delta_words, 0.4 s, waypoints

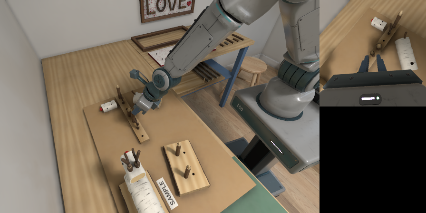R -89 497 457, -50 84 19, 35 0 94, 22. Camera 619, 0 72 69, 100 -1 0

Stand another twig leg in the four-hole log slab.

R left 20 down 33 away 7
